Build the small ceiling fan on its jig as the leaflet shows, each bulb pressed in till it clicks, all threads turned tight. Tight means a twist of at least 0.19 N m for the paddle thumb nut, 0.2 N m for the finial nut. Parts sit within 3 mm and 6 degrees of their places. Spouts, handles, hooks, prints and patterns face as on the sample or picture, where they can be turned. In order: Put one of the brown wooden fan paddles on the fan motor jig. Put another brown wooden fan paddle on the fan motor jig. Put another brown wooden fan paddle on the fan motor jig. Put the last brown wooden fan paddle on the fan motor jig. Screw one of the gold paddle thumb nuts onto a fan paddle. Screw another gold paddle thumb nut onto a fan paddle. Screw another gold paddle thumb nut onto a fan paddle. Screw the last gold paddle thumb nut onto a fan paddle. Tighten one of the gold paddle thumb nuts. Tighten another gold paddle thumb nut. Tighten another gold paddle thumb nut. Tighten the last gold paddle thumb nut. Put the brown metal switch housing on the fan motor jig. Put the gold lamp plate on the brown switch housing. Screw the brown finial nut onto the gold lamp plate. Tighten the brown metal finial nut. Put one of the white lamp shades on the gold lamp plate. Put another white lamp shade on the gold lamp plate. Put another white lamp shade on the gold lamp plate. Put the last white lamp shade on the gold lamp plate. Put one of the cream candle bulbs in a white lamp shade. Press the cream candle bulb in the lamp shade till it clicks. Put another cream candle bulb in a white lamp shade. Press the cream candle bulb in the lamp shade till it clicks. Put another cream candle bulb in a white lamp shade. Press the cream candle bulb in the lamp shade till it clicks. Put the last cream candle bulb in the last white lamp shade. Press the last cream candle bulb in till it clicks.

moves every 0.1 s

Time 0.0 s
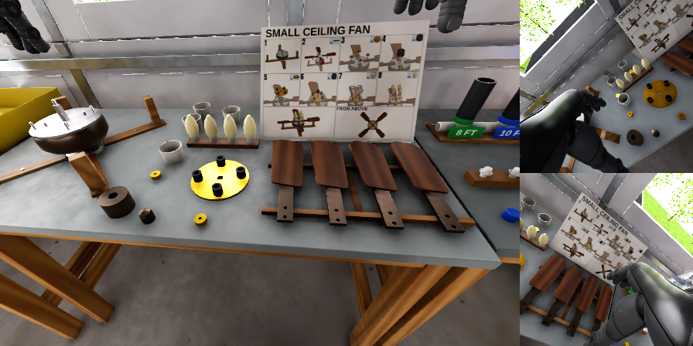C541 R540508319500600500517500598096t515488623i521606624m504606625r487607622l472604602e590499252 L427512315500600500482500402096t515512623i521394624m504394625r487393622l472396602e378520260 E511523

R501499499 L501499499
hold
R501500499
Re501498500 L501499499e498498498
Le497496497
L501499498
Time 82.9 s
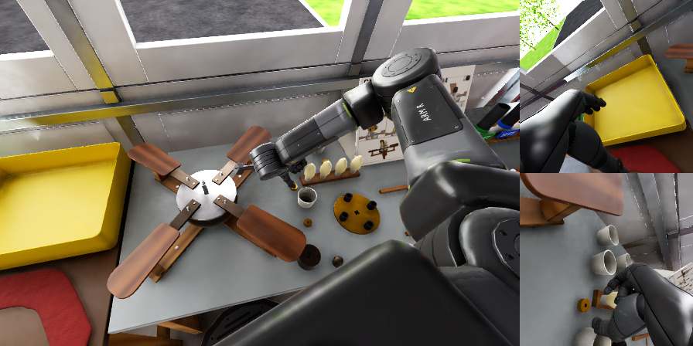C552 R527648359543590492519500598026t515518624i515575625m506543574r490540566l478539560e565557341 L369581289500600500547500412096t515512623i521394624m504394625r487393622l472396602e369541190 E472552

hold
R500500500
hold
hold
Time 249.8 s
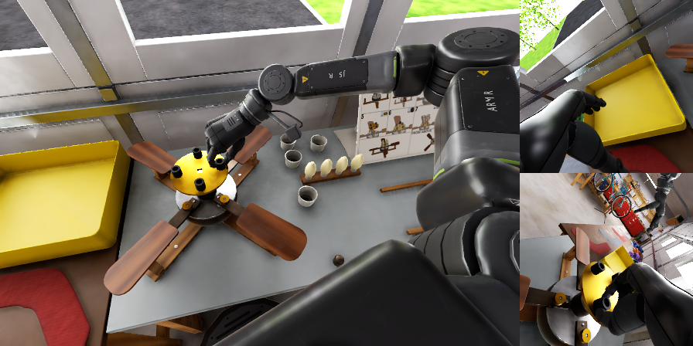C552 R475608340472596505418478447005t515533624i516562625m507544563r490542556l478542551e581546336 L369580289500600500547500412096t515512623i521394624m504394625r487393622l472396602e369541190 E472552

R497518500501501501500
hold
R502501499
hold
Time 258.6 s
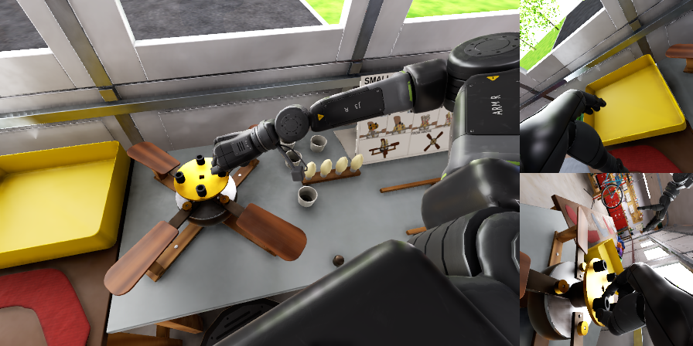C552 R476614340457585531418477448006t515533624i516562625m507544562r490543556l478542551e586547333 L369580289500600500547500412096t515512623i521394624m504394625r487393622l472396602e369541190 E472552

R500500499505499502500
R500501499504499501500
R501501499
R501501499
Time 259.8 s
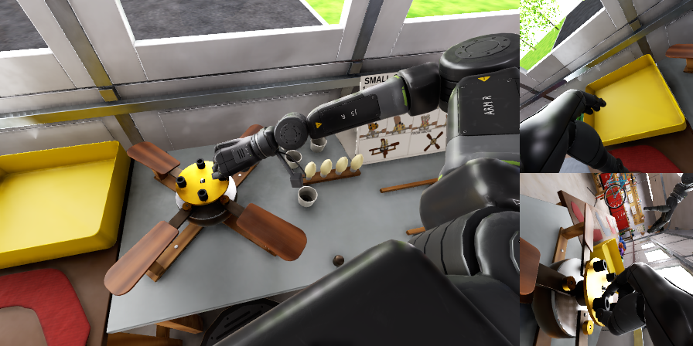C552 R476618340456583534418478447006t515533624i516562625m507544562r490543556l478542551e585547334 L369580289500600500547500412096t515512623i521394624m504394625r487393622l472396602e369541190 E472552

R501503499
R501503499
R501502499
hold
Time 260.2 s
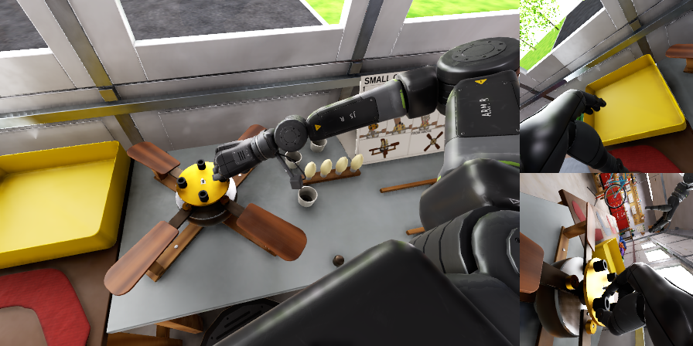C552 R476620340456583534418478447006t515533624i516562625m507544562r490543556l478542551e585549334 L369580289500600500547500412096t515512623i521394624m504394625r487393622l472396602e369541190 E472552

hold
R500500499t505526489i505473487
Rt501509497i501490497
R500499499t500499500i500501500
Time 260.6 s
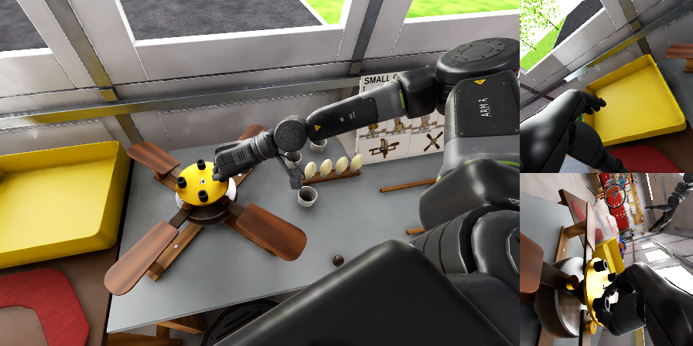C552 R475620340456583534418478447007t515532624i515563625m507544562r490543556l478542551e584549334 L369580289500600500547500412096t515512623i521394624m504394625r487393622l472396602e369541190 E472552

Rt500499500i500501500
Rt500499500i500501500
Rt500499500i500502500
Rt500494500i500506500m500500502r500499501l500499501
Rt501486500i500512500m500499506r500498504l500500503
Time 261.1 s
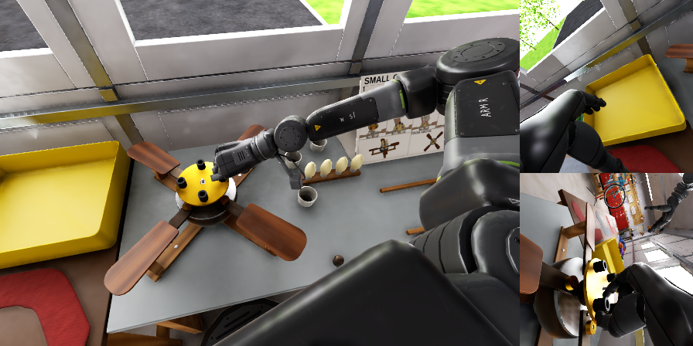C552 R475620340456583534418478447014t515527624i515568625m507544564r490542557l478542551e584549334 L369580289500600500547500412096t515512623i521394624m504394625r487393622l472396602e369541190 E472552

Rt501486500i500509500l500499504
Rt501493500m499500506r500499507l501498506
Rt500499500m499500506
Rr500500504l500499502
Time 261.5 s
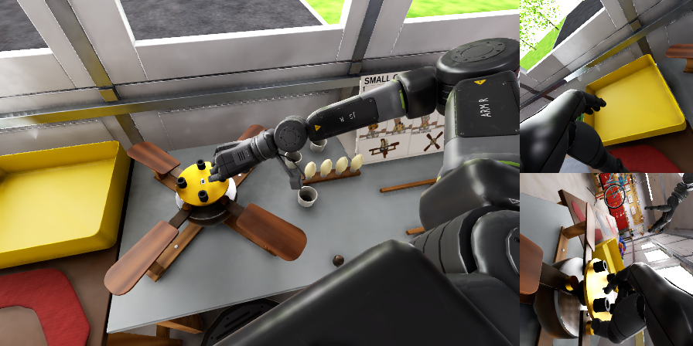C552 R475620340456583534418478447027t515517624i515575625m506543572r490541564l479540558e584549334 L369580289500600500547500412096t515512623i521394624m504394625r487393622l472396602e369541190 E472552

Rm500500503r500500502l500500502
Rr500500502
Rm500500501
R501499500
Rl501499501
hold
R501496500
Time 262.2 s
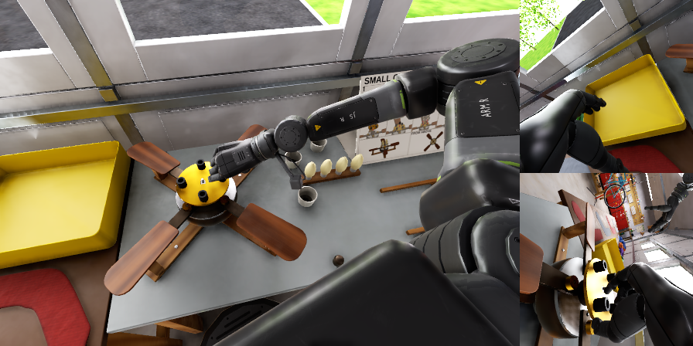C552 R475620340456583534418478447027t515518624i515575625m506543574r490540566l479539560e585549334 L369580289500600500547500412096t515512623i521394624m504394625r487393622l472396602e369541190 E472552

R502485500
R507474501500499500500
R526474504500496498500
R547482508498491496500
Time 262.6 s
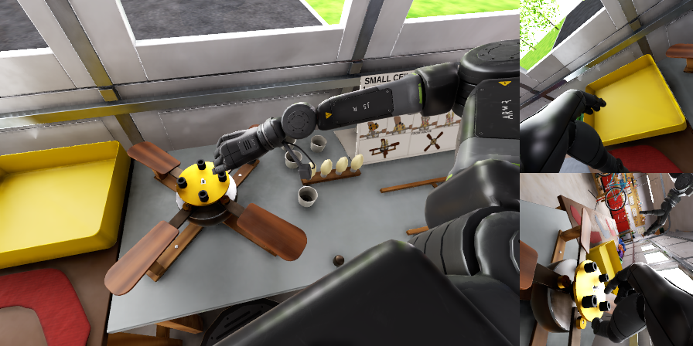C552 R482612341456584532420480444027t515518624i515575625m506543574r490540566l479539560e591548331 L369580289500600500547500412096t515512623i521394624m504394625r487393622l472396602e370541190 E472552

R561493511497484494500
R565499513495477492500
R563505513495473491500
R563507513496472490500e504496497
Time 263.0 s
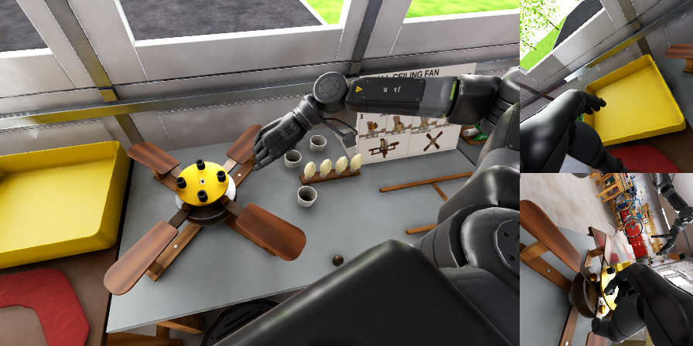C552 R506612345458589515438483423027t515518624i515575625m506543574r490540566l479539560e602553322 L369580289500600500547500412096t515512623i521394624m504394625r487393622l472396602e369541190 E472552

R562509513497472489500e498495502
R562509513498472488500
R562510510499472487500
R562510505500472487500
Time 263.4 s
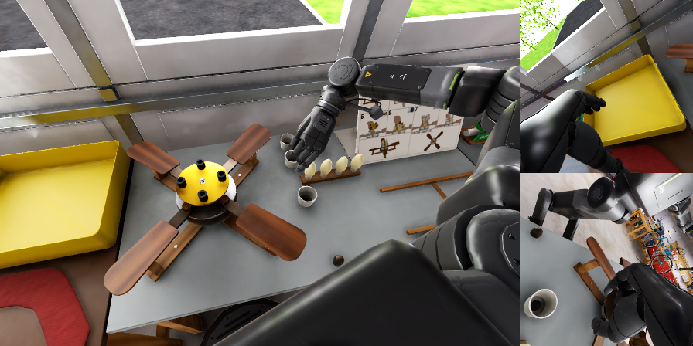C552 R531616348469595499468489406027t515518624i515575625m506543574r490540566l479539560e602551322 L369579289500600500547500412096t515512623i521394624m504394625r487393622l472396602e369541190 E472552

R560511493502472487500
R555511479503472488500
R542510462504472488500
R529510448504472488500
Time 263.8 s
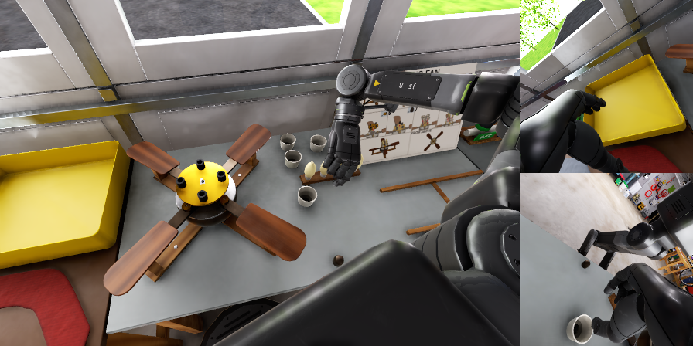C552 R551620339485599494503495400027t515518624i515575625m506543574r490540566l479539560e605551318 L369579289500600500547500412096t515512623i521394624m504394625r487393622l472396602e369541190 E472552

R514509439505472488500
R505508435506472490500
R499509435505473492500
R498513437504475495500e496503504
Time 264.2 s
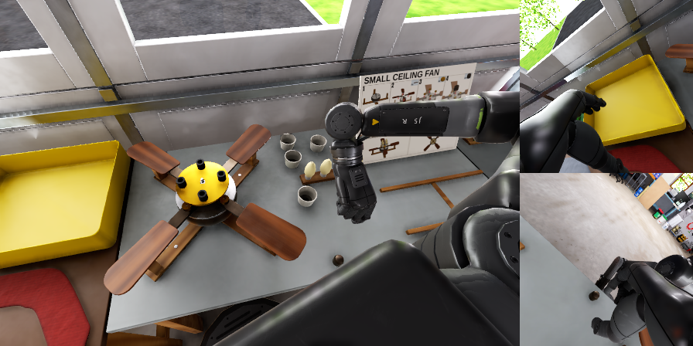C552 R553624314499600499539500408027t515518624i515575625m506543574r490540566l479539560e609553314 L369579289500600500547500412096t515512623i521394624m504394625r487393622l472396602e369541190 E472552

R498522443502480497500e493505509
R498530451500486500500e489507512
R499536467499493500500
R500537485
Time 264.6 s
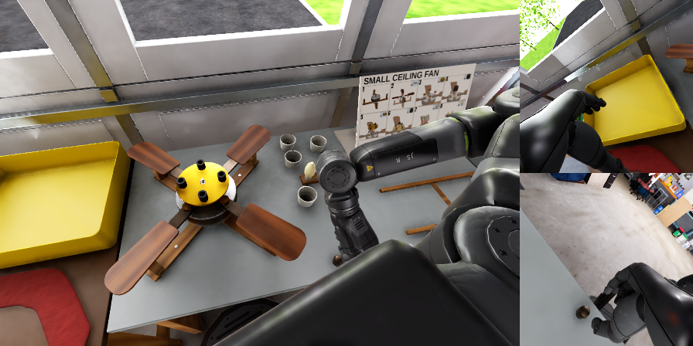C552 R553637297500600501555500416027t515518624i515575625m506543574r490540566l479539560e605556319 L369580289500600500547500412096t515512623i521394624m504394625r487393622l472396602e369541190 E472552

R500533496
R500524500
R500513500
hold
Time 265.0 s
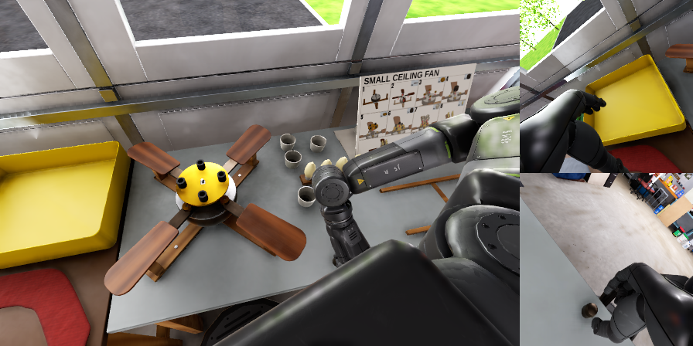C552 R553645296500600500554500416027t515518624i515575625m506543574r490540566l479539560e601560322 L369580289500600500547500412096t515512623i521394624m504394625r487393622l472396602e369541190 E472552

hold
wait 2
R500499501
R499499502
hold
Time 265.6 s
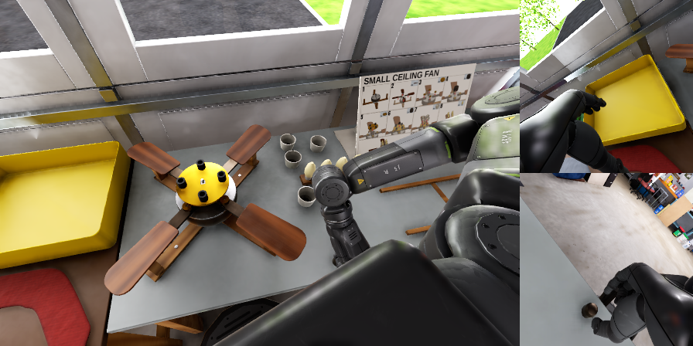C552 R553645297500600500554500416027t515518624i515575625m506543574r490540566l479539560e601560322 L369580289500600500547500412096t515512623i521394624m504394625r487393622l472396602e369541190 E472552

hold
hold
R501508500
R501517499500499500500
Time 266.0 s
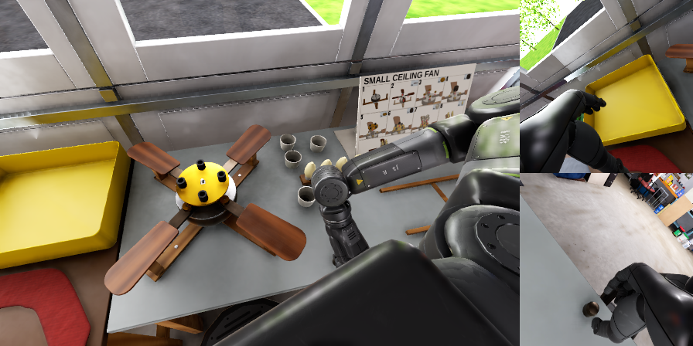C552 R553647297500600500554500416027t515518624i515575625m506543574r490540566l479539560e601560322 L369580289500600500547500412096t515512623i521394624m504394625r487393622l472396602e369541190 E472552

R501522499
R500521500
R500517500
R501513500
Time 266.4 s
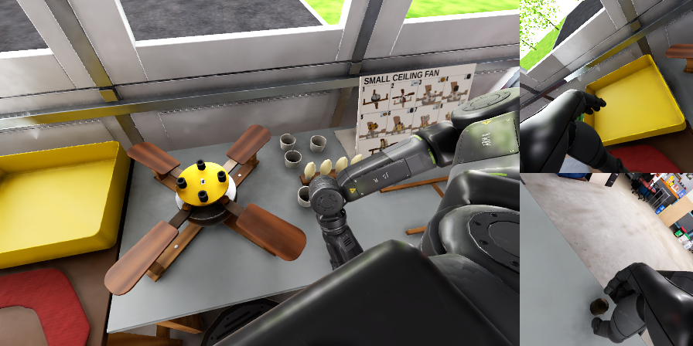C552 R553655297500600500555500416027t515518624i515575625m506543574r490540566l479539560e598563324 L369580289500600500547500412096t515512623i521394624m504394625r487393622l472396602e369541190 E472552

hold
R500502500
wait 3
Rt500505500i500495500
Rt500511500i500490500
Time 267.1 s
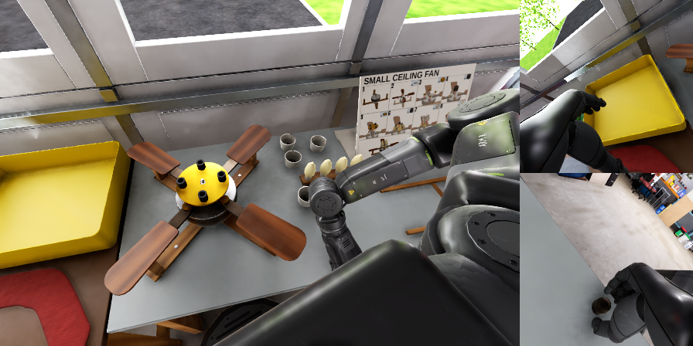C552 R553656297500600500555500416026t515519624i515575625m506543574r490540566l479539560e597564325 L369580289500600500547500412096t515512623i521394624m504394625r487393622l472396602e369541190 E472552

Rt500511500i500489500
Rt500501500i500498500
Rt500505499i500494499m500500499r500500499l500501499
Rt501514497i502486496m500500497r500500497l500500497
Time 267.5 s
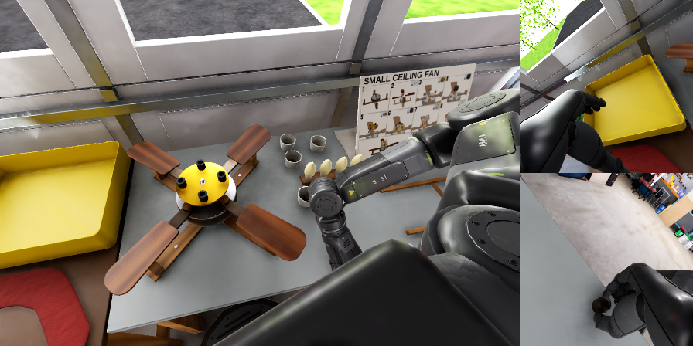C552 R553656297500600500555500416014t515526624i516566625m506543574r490540566l479539560e597564324 L369580289500600500547500412096t515512623i521394624m504394625r487393622l472396602e369541190 E472552

Rt502522493i503478492
Ri503480493m500500497r500500497l501500497
R500493500t502520494i503479493m500500497r500500497l501501497
R500481500t501520494m500500497r500500497e507490497
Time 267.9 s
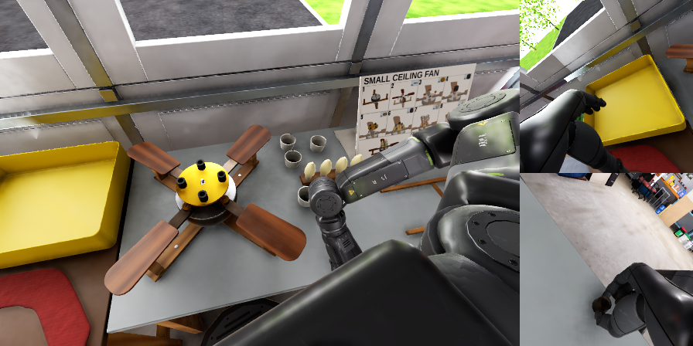C552 R553656297500600500555500416009t516530623i516564625m506543570r490540562l479539556e597564324 L369580289500600500547500412096t515512623i521394624m504394625r487393622l472396602e369541190 E472552

R498466503500498500500m500500497r500500497l500500498e510485495
R494453509500496500500m500500497r500500497l500500498e508481496
R489452516500488500500
R484461523500478500500t502520493m500500497r500501497l500501498
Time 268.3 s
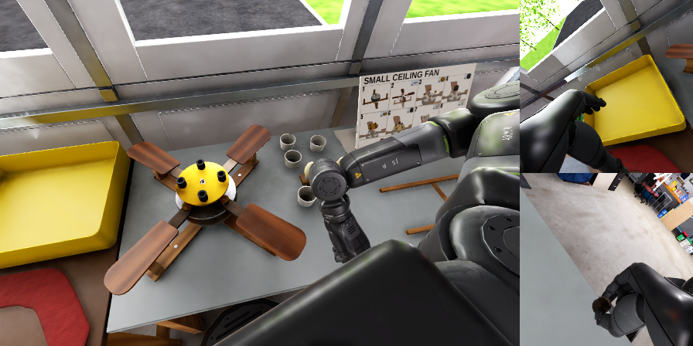C552 R551640300500600500560500420009t515530624i515564625m506544566r491540559l479540553e600557323 L369579289500600500547500412096t515512623i521394624m504394625r487393622l472396602e369541190 E472552

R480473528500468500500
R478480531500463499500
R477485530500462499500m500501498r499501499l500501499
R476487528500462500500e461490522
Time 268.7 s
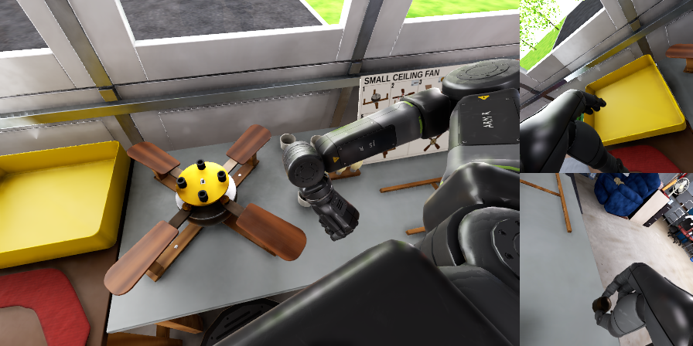C552 R543631310500600500590500456009t515530624i515564625m506544564r490541557l479541552e588555332 L369580289500600500547500412096t515512623i521394624m504394625r487393622l472396602e369541190 E472552

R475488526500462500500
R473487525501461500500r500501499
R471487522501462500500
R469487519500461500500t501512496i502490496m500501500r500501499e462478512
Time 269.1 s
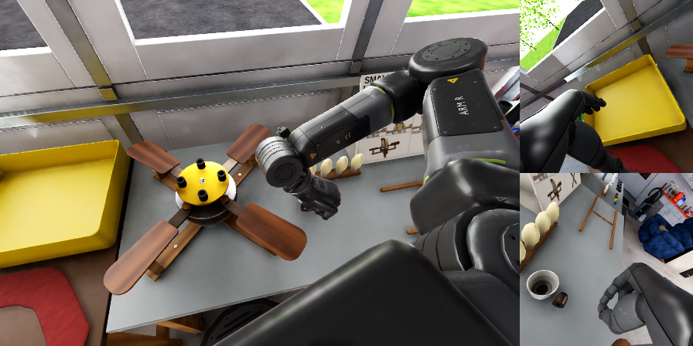C552 R532626320500600500600500507000t516541620i517551621m506544563r490542556l478541551e574550339 L369579289500600500547500412096t515512623i521394624m504394625r487393622l472396602e369541190 E472552

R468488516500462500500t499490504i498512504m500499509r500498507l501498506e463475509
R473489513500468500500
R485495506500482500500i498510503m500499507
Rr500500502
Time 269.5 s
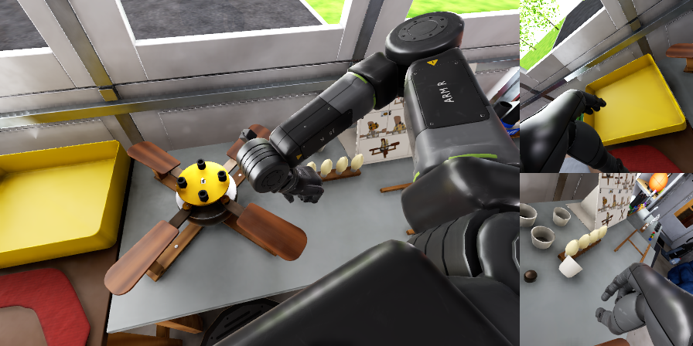C552 R522622325500600500589500546006t515532624i516562625m506543571r490540563l479539557e563543341 L369580289500600500547500412096t515512623i521394624m504394625r487393622l472396602e370541190 E472552

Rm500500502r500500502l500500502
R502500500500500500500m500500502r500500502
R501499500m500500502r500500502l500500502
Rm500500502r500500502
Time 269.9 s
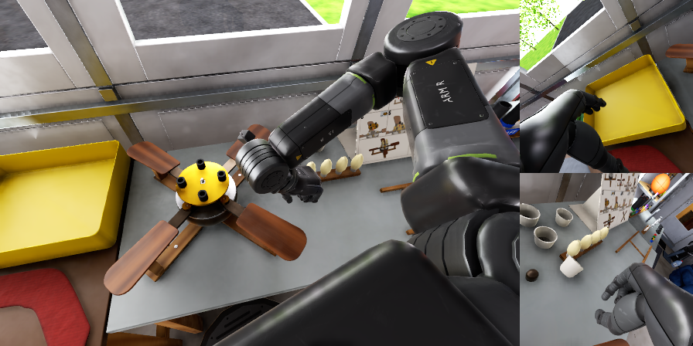C552 R522622325500600500588500547007t515531624i516563625m506543573r490540565l479539559e563543341 L369579289500600500547500412096t515512623i521394624m504394625r487393622l472396602e369541190 E472552

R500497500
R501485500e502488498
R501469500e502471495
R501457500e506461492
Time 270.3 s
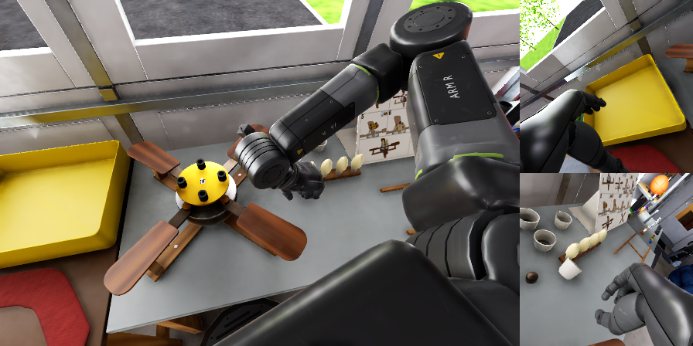C552 R522617325500600500588500547007t515531624i516563625m507543574r490540566l479539559e563538340 L369579289500600500547500412096t515512623i521394624m504394625r487393622l472396602e369541190 E472552

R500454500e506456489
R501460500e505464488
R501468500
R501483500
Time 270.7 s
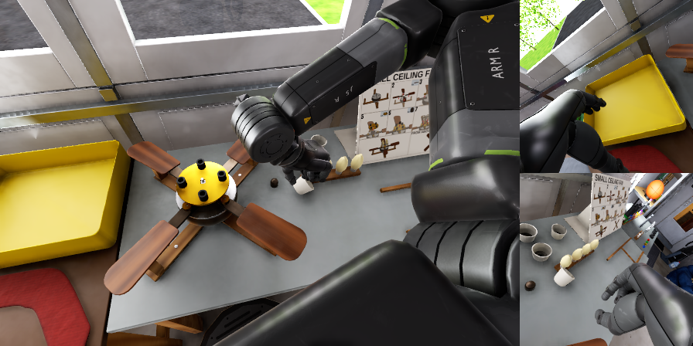C552 R522601326500600500588500547007t515531624i516563625m507543574r490540566l479539559e566524337 L369579289500600500547500412096t515512623i521394624m504394625r487393622l472396602e369541190 E472552

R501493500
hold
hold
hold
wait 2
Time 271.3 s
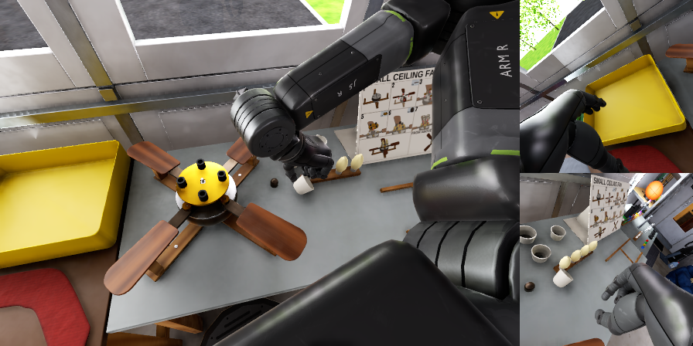C552 R522600325500600500588500547007t515531624i516563625m507543574r490540566l479539559e566524336 L369579289500600500547500412096t515512623i521394624m504394625r487393622l472396602e369541190 E472552

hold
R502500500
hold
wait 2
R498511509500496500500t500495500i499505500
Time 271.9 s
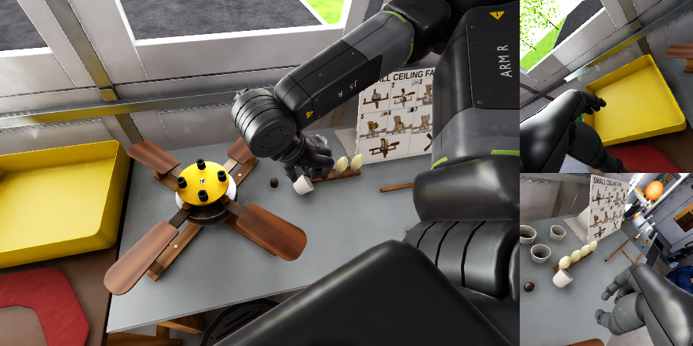C552 R522600325500600500588500547007t515531624i516563625m507543574r490540566l479539559e567524336 L369579289500600500547500412096t515512623i521394624m504394625r487393622l472396602e369541190 E472552

R495524519500491500500t500489500i499511500
R493538530500483500500t500488500i500512500
R491545536500475501500i500508500e501521506
R490550540500470501500
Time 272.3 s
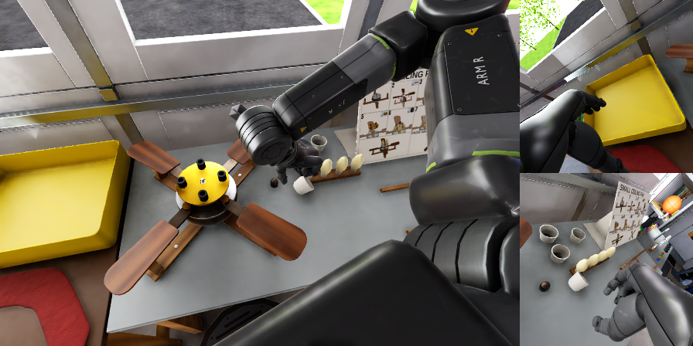C552 R519613335500600499577500564025t515519624i515574625m507543574r490540566l479539559e566531338 L369579289500600500547500412096t515512623i521394624m504394625r487393622l472396602e369541190 E472552

R490550540500469501500e509532504
R490550539501469500500e517545503
R491548538501470500500e520547499 Le500501500
R493542534501474501500e513533498
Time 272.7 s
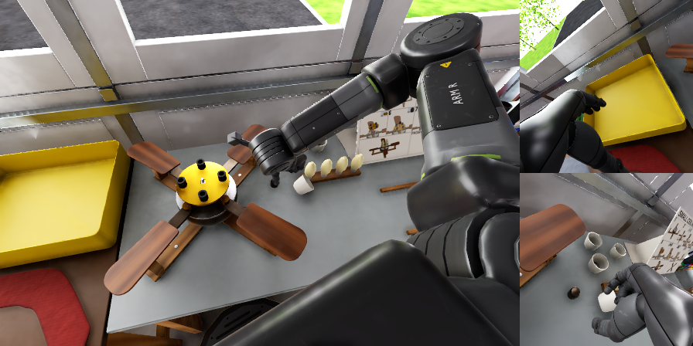C552 R515632350501600499545500589026t515518624i515575625m507543574r490540566l479539559e571546339 L369579289500600500547500412096t515512623i521394624m504394625r487393622l472396602e369541190 E472552

R494536529501479501500e508522498
R494527522501486501500e504517499
R496519516501492501500e502516499
R498511509e503512499
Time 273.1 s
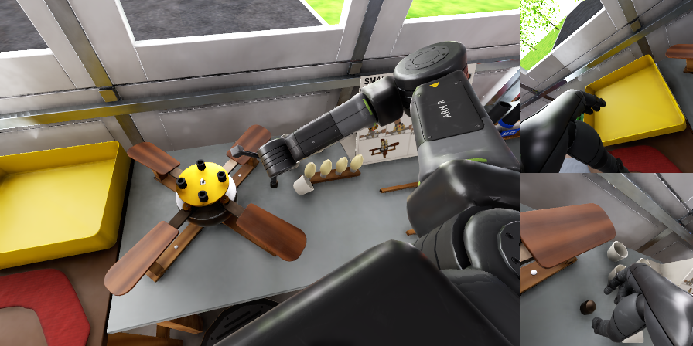C552 R513645360501600499525500597026t515518624i515575625m507543574r490540566l479539559e572553339 L369580289500600500547500412096t515512623i521394624m504394625r487393622l472396602e369541190 E472552

Re503505499
hold
hold
R500508499
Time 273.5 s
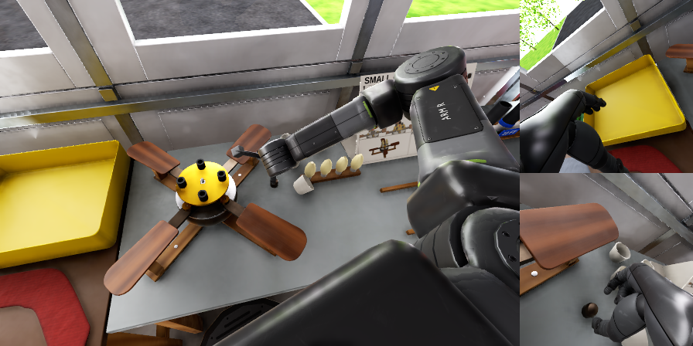C552 R512645361500600500524500597026t515518624i515575625m507543574r490540566l479539559e573555339 L369579289500600500547500412096t515512623i521394624m504394625r487393622l472396602e369541190 E472552

R500517500
R500522500
R500520500
R501516499
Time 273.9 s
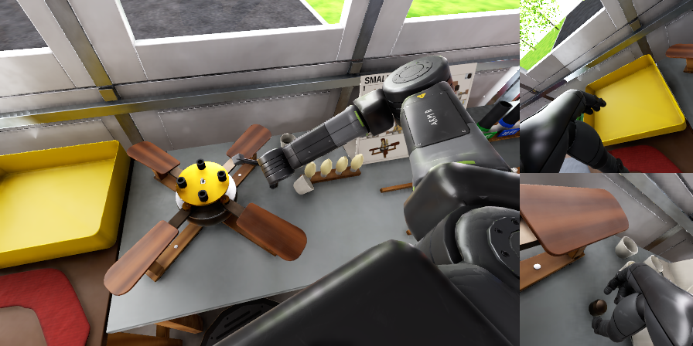C552 R512653361500600500524500597026t515518624i515575625m507543574r490540566l479539559e570559339 L369579289500600500547500412096t515512623i521394624m504394625r487393622l472396602e369541190 E472552

R501512499
R501506499
hold
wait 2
Rt500507500i500494500
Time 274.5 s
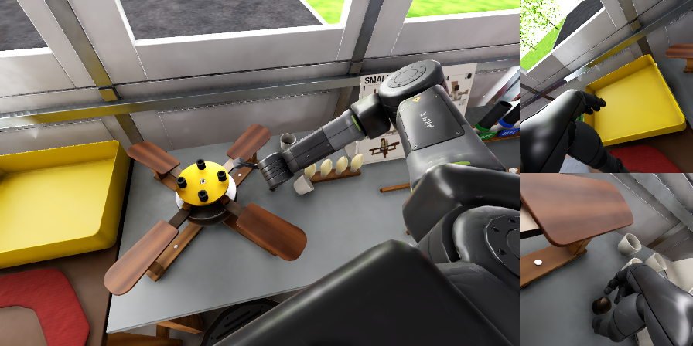C552 R512656361500600500524500597026t515518624i515575625m507543574r490540566l479539559e569561339 L369579289500600500547500412096t515512623i521394624m504394625r487393622l472396602e369541190 E472552

Rt500512500i500489500
Rt500503500i500498500
Rt501509498i501491498m500500498r500500498l500500499
Rt500503500i500495500m499500500r500499500l501500500
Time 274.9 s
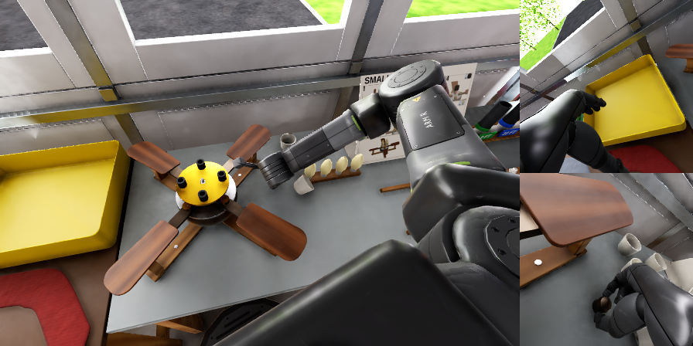C552 R512656361500600500524500597012t515528624i516566625m507543574r490540565l479539559e569561339 L369579289500600500547500412096t515512623i521394624m504394625r487393622l472396602e369541190 E472552

Ri500496500r500500501
Rt500503499i500497499r500500501
Rt501512496i502489496m500500498r500501498l500500498
Rt502520493i503481493m501500497r500500497
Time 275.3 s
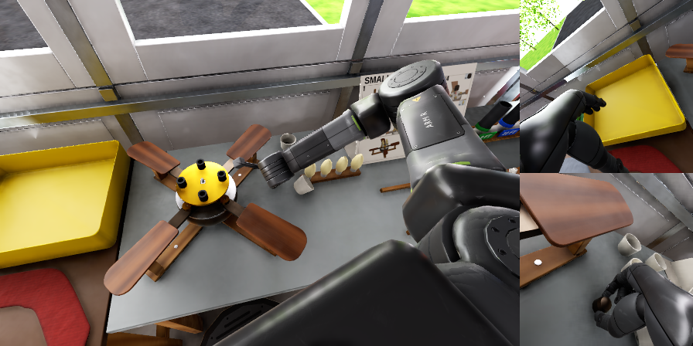C552 R512656361500600500524500597010t515529624i516565625m506543573r490540565l479539558e569561339 L369579289500600500547500412096t515512623i521394624m504394625r487393622l472396602e369541190 E472552

Rr500500497l500500497
R500493500t502520494i502480493m500500497r500500497l501500497
R500481500i503480493m500500497r500500497
R500464500m500500497r500500497l500501498
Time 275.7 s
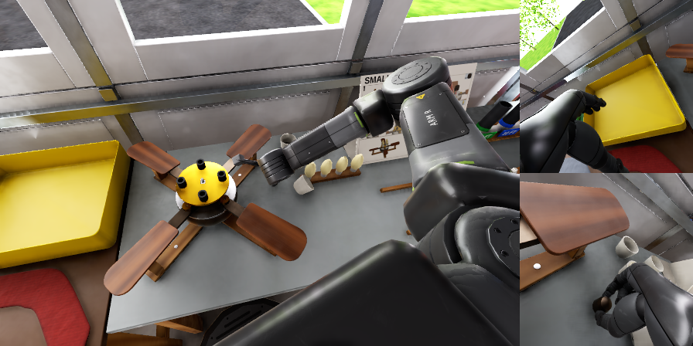C552 R512651361500600500524500597009t515530624i516564625m506543569r490540561l479539555e570559339 L369579289500600500547500412096t515512623i521394624m504394625r487393622l472396602e369541190 E472552

R500448499m500500497r500500497l500500498
R497439498500498500500
R491437495500493500500t503520494m500500497r500501497l500501498
R481442490499485500500e507469496 Le500500499
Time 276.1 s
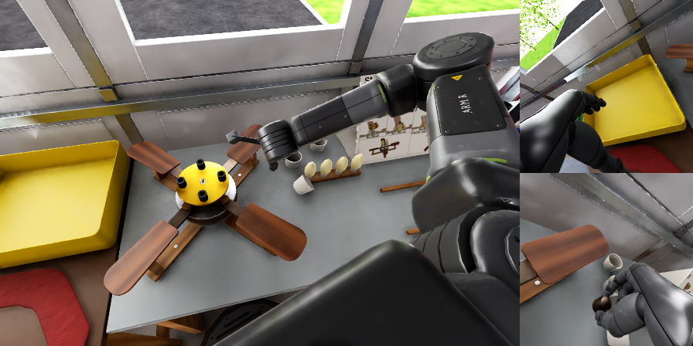C552 R510629360500600500519500598009t515530624i516564625m507543566r491541558l479540553e576549337 L369579289500600500547500412096t515512623i521394624m504394625r487393622l472396602e369541190 E472552

R470447486499474500500m500500497l500501498
R460455481500466500500m500501498r499501499l500501499
R451463477500463500500
R445471474500462500500
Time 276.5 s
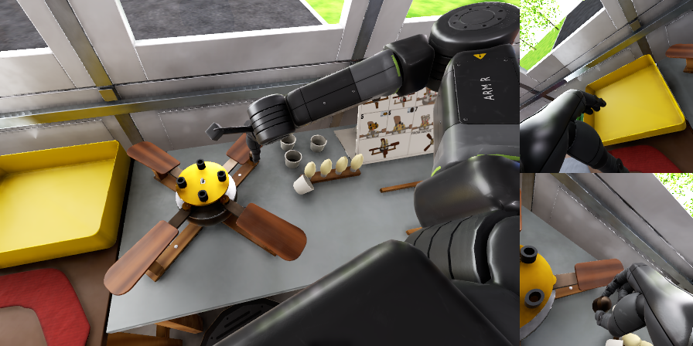C552 R493612352500600500475500597010t515530624i516564625m507544564r490542557l478542551e575539337 L369580289500600500547500412096t515512623i521394624m504394625r487393622l472396602e369541190 E472552

R441477473500462500500m500501499r500501499e472483507
R442484473500463500500e469485507
R444488474500465500500e466488506
R451498477499471501500e465496505
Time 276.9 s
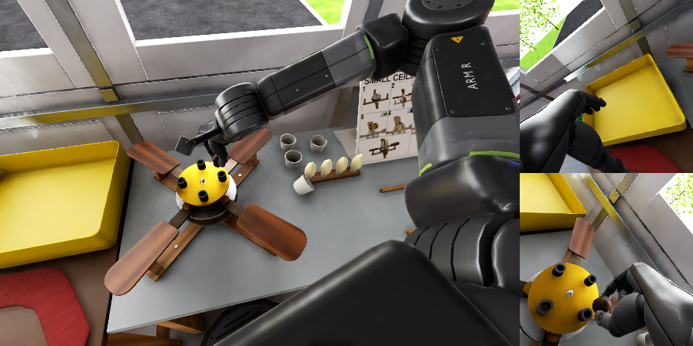C552 R471607342501600500432500574010t515530624i516564625m506545563r490542556l478542551e563533340 L369580289500600500547500412096t515512623i521394624m504394625r487393622l472396602e369540190 E472552

R461508481499482501500e468505506
R475518488500491501500e475512506
R488522494500497501500e485516505
R498518499t504520493r500501499e492511502
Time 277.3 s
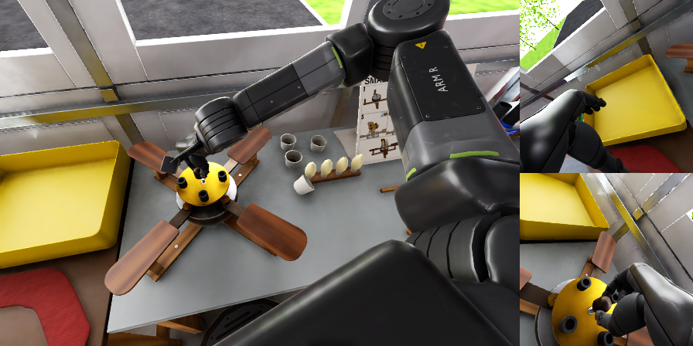C552 R462613338501600500424500564010t515530624i516564625m506545563r490542556l478542551e553536342 L369580289500600500547500412096t515512623i521394624m504394625r487393622l472396602e370541190 E472552

R502510500
hold
hold
hold
hold
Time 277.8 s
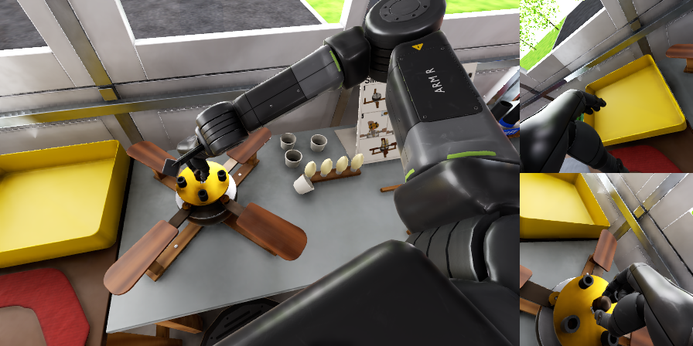C552 R462614337500600500424500565010t516530624i516564625m506545563r490543556l478542551e552537342 L369579289500600500547500412096t515512623i521394624m504394625r487393622l472396602e369541190 E472552

R503501500501500501500
R504502500
R504503499501500501500
R503502499
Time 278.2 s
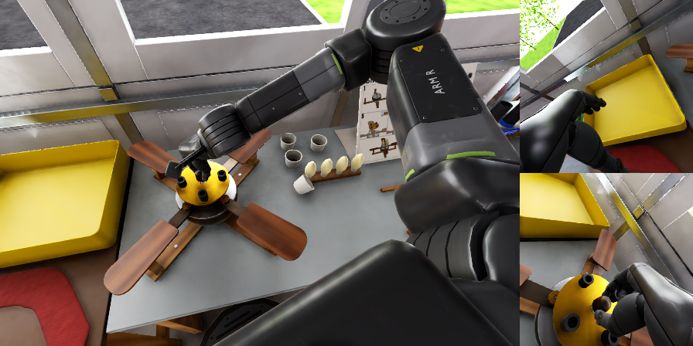C552 R462615338499600501424499565010t516530624i516564625m506545563r490543556l478542551e553538342 L369579289500600500547500412096t515512623i521394624m504394625r487393622l472396602e369541190 E472552

R502502499
R502502500
R501502500
R501502500
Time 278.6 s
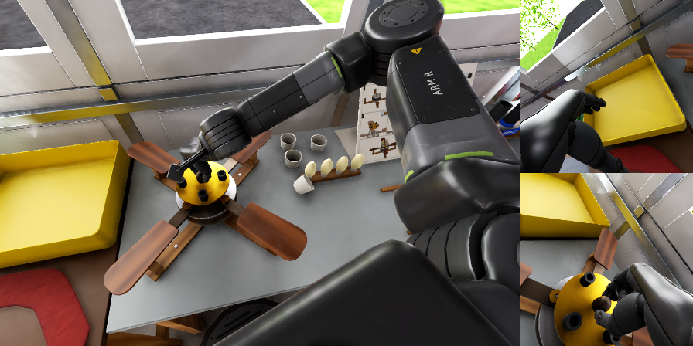C552 R463617337499600501424498565010t516530624i516564625m506545563r490543556l478542551e553539342 L369579289500600500547500412096t515512623i521394624m504394625r487393622l472396602e369541190 E472552

R501502500
R501502500
R501502500
R501502500
